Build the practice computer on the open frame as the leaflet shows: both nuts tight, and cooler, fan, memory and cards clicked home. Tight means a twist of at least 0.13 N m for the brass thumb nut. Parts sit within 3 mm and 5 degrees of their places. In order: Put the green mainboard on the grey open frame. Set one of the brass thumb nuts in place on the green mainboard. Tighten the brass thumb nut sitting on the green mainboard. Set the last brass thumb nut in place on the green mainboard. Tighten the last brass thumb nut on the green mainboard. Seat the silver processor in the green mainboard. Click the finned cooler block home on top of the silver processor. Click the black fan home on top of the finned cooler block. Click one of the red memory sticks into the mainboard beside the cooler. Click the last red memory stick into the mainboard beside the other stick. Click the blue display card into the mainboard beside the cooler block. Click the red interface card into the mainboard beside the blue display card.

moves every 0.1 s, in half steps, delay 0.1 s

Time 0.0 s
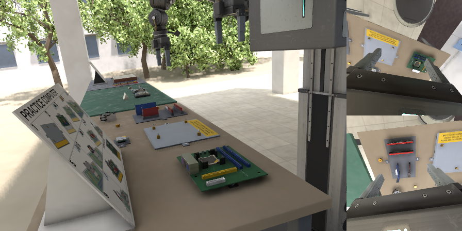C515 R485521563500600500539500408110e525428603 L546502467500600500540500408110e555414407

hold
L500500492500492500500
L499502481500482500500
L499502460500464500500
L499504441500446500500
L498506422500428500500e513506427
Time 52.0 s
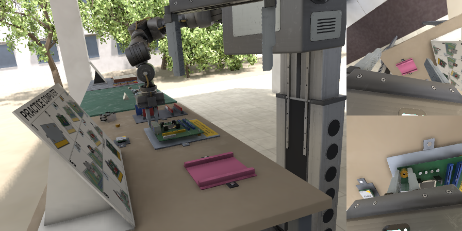C515 R470577503500600500597500525018e464481556 L514510337500600500408500540110e572427326

R501498498500560500500
R501498498499562502500
R501498498498560501500
R501498498498548499500
R500500500500496500500
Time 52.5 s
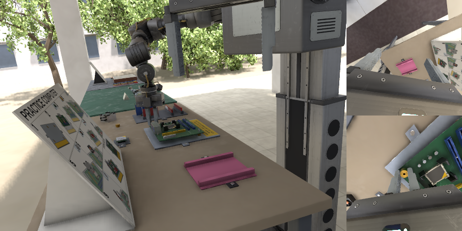C515 R470577502500600500596500472019e464482557 L514510337500600500408500540110e572427326

hold
R502500501
hold
hold
R502500501500496500512
hold
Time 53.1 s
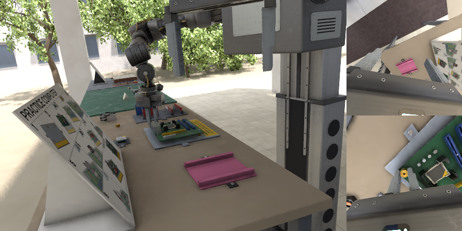C515 R470577502500600500596500473018e464482557 L514510337500600500408500540110e572427326

hold
hold
R500498500
R500484500
R498468499500500500510e495468496
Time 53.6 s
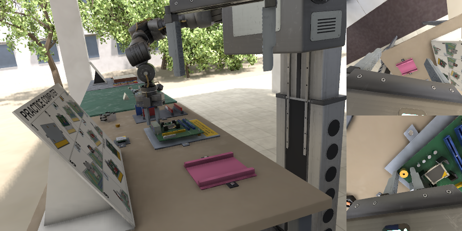C515 R470576502500600500597500474030e464482557 L514510337500600500408500540110e572427326

R493458504500496500500e496458501
R487456509500488500500e498456506
R472464519500468500500e502454513
R449474531500448500500e508462523
R427486543500430500500e512474531
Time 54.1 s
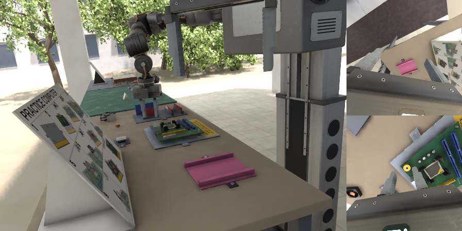C515 R467567504500600500599500485040e464473559 L514510337500600500408500540110e572427326

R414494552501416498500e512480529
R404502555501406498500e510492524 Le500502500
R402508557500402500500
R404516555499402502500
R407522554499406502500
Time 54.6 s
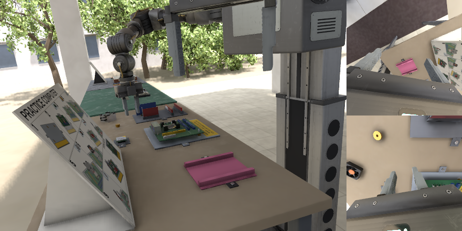C515 R445566517501600500583499555040e467468565 L514510337500600500408500540110e572427326

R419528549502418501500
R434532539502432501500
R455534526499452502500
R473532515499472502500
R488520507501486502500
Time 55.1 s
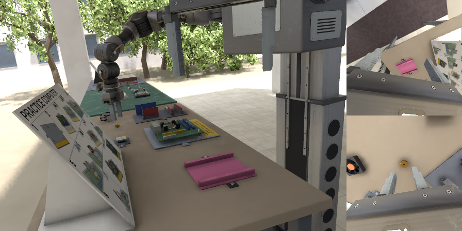C515 R426573528501600500532500595040e465471561 L514510337500600500408500540110e573427326

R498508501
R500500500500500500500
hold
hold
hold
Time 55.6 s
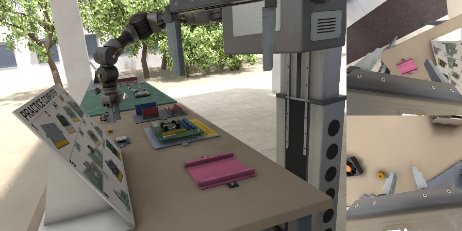C515 R424576529500600500526500597040e464472560 L514510337500600500408500540110e572427326

R499498489500490500500
R498496479500478500500
R493494460500462500500
R490494449500450500500e484486454
R489498445500446500500
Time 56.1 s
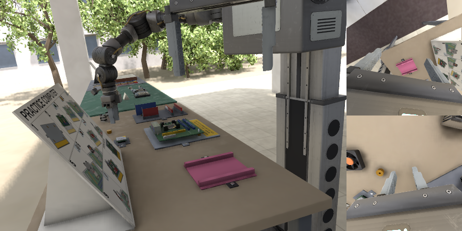C515 R423575525500600500512500599040e463472557 L514510337500600500408500540110e572427326

R491506452500450500500
R494516465500464500500
R497528482500480500500e499530483
R500534494
R500534500
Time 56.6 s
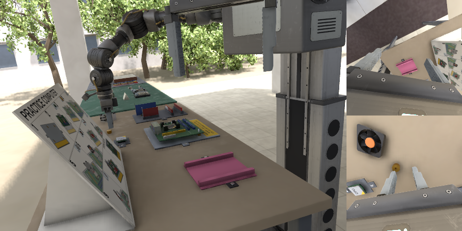C515 R421578514500600500475500597040e460473546 L514510337500600500408500540110e572427326

R500522500
R499524502500500500500
hold
hold
R499522502
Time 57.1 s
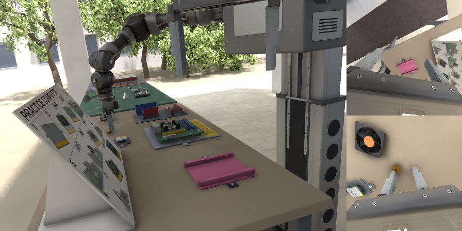C515 R422580514499600498474501597040e461475547 L515510337500600500408500540110e572427326

R499514502
R498496501504498499500
R496486493504488499500
R494478479504472499500
R495490476502464499500
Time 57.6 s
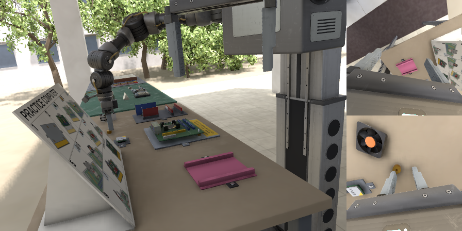C515 R421579513500600500468500595040e460473545 L513510337500600500408500540110e573427326

R496516478502468499500
R498538487502478499500
R497546495e501540482
R498534501
R500500500500500500500
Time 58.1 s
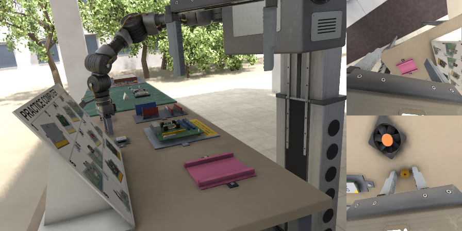C515 R420583508501600502450499586040e459477538 L514510337500600500408500540110e573427326

hold
hold
R500500500
hold
R500500500500500500460
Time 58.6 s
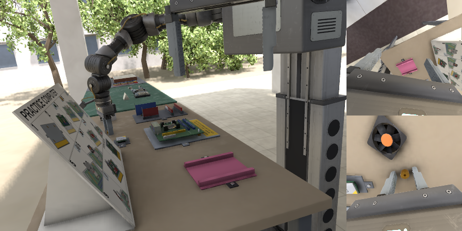C515 R420583509501600502450499586040e459477538 L514510337500600500408500540110e572427326

R499500502499500502500
R499498502497500503500
R501496504
hold
R500488500
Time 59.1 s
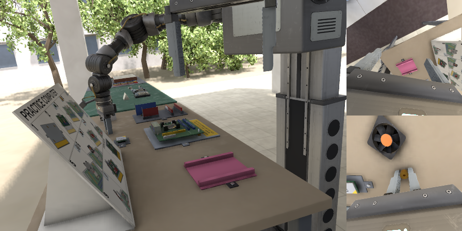C515 R420583509500600500450500586020e459477540 L514510337500600500408500540110e572427326

R501472498
R512454495500490500500
R528444490500474500500
R552444480500452500500
R576450470501430498500
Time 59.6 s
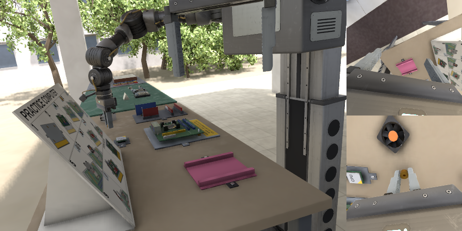C515 R422575508499600500443499582020e460470544 L514510337500600500408500540110e572427326

R592460463501414498500
R600470457501406498500e503476511
R603480455501402498500
R605486456501402498500
R604490458501402498500
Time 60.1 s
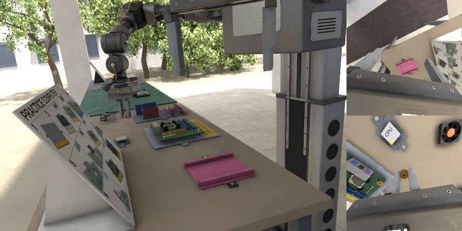C515 R445565498499600500402499521020e460462547 L514510337500600500408500540110e572427326

R605492456501402498500
R605496456501402498500
R603500455501402498500e491496433
R605502456501402498500e492500421
R605504456500402500500e494506413
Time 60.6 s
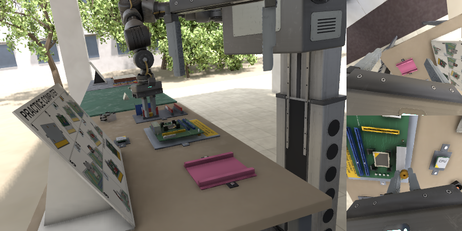C515 R472563487500600500422500438020e459460535 L514510337500600500408500540110e572427326

R605508456500402500500e498512399
R602510457501404498500e506520387
R600514457501406498500e514528383
R595518459501410498500e520534383
R581520465500422500500e525534395
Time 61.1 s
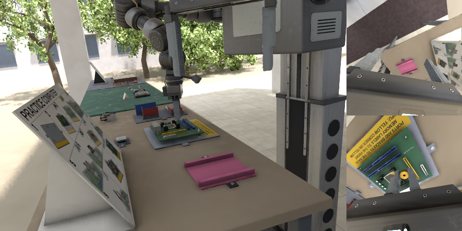C515 R502566475500600500506500400020e461465502 L514510337500600500408500540110e573428326

R565522471500440500500e525532414
R547528483500460500500
R524526490498478499500
R509524498
R502512501500498500500
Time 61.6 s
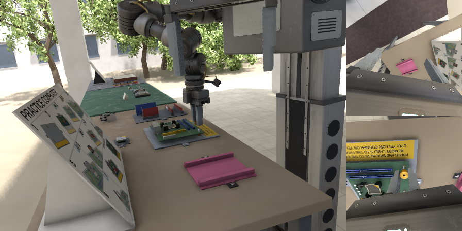C515 R514572470500600500545500411020e465472489 L514510337500600500408500540110e572427326

hold
R500498500
hold
hold
hold
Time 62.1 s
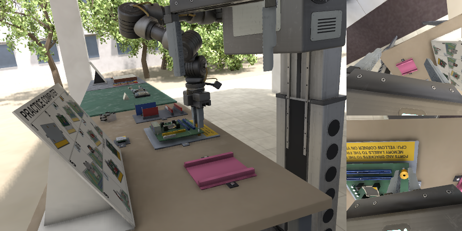C515 R515573470500600500546500411020e465474489 L514510337500600500408500540110e572427326

R499502502
R503506503
R503508503
R503510503
R501510502
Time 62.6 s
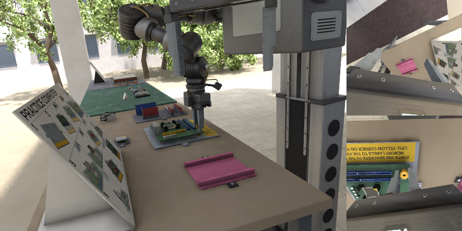C515 R515574470499600500546500411020e465475489 L514510337500600500408500540110e572427326

R500510500
R498510499
R500512500
R500500500
hold
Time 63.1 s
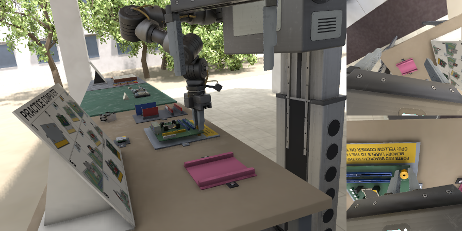C515 R515575470499600500546500411020e465476489 L514510337500600500408500540110e572427326

hold
hold
hold
hold
hold
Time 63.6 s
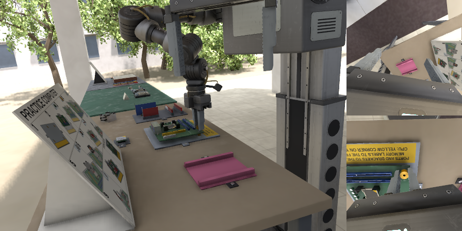C515 R515575470500600500546500411020e465476489 L514510337500600500408500540110e572427326

R498502499
R498504499
R500506500
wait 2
R498504499501500498500
hold
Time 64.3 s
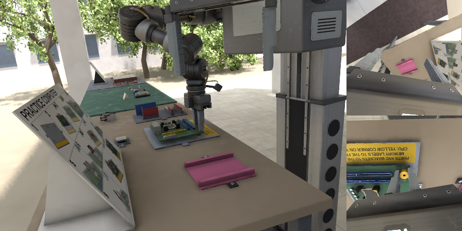C515 R515575470499600500546500411020e465476489 L514510337500600500408500540110e572427326

R499506502
R501504502
R502504501
R502506501
hold
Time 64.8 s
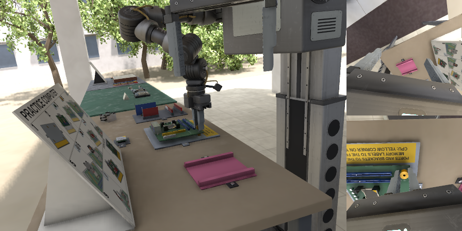C515 R515575470500600500546500411020e465476490 L514510337500600500408500540110e572427326

R502504499
hold
R501506498
R499504498
hold
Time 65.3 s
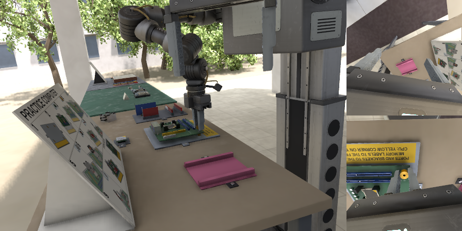C515 R515575470500600500546500411020e465476489 L514510337500600500408500540110e572427326

R498504499
R496506501
hold
R497504503
hold
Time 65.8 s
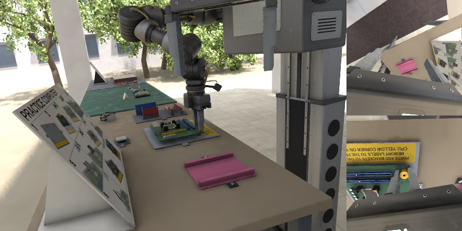C515 R515576470500600500546500411020e465477490 L514510337500600500408500540110e573427326

R499502502
R499504502
R500506500
R500506500
R500506500
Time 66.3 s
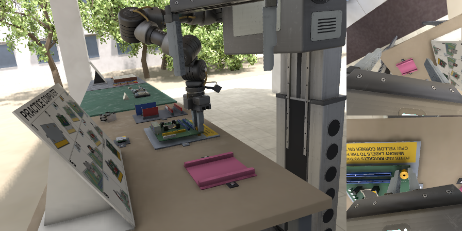C515 R515577470500600500546500411020e465478490 L514510337500600500408500540110e572427326

R500504500
R499506502
hold
R500508500
hold
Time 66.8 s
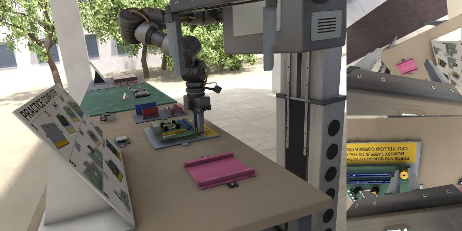C515 R515577470500600500546500411020e465478491 L514510337500600500408500540110e572427326

R500506500
hold
R500504500
hold
R500500500
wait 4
R500500500500550500500
R500500500500600500500
R500500500500624500500
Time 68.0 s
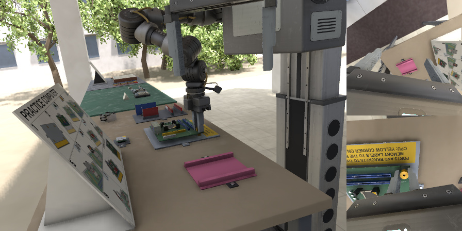C515 R515577470500600500535500406020e465478491 L514510337500600500408500540110e572427326

R500500500500626500500e500500500
R500500500500626500500
R500500500500624500500
R500500500500626500500e502500499
R499500502500628500500
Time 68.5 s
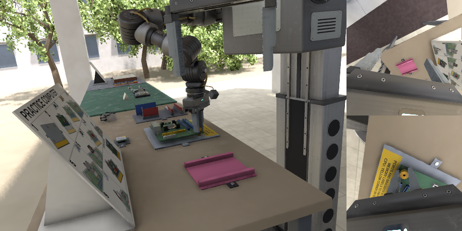C515 R515577470500600500432500427020e465479491 L514510337500600500408500540110e572427326

R499500502500626500500
R499500502500626500500
R499500502500628500500e500498500
R499500502499624502500
R499500502500626500500
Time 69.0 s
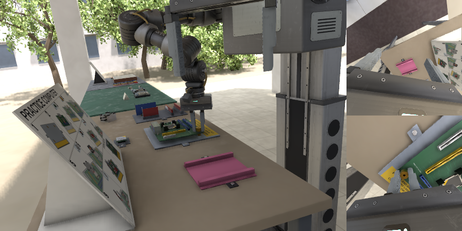C515 R514577470500600500409500541020e465479491 L514510337500600500408500540110e572427326

R500500500500628500500
R500500500500626500500e501496496
R502500501500624500500
R502500501500626500500
R502500501500626500500
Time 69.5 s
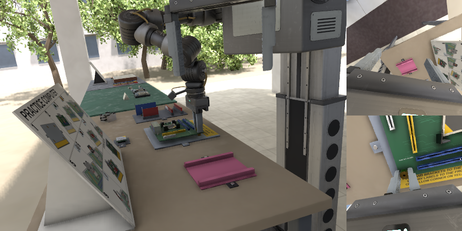C515 R514577470500600500497500600020e465480492 L514510337500600500408500540110e572427326

R502500501500626500500
R500500500500626500500e500500500
R500500500500626500500
R500500500500628500500
R500498500500628500500e502500499
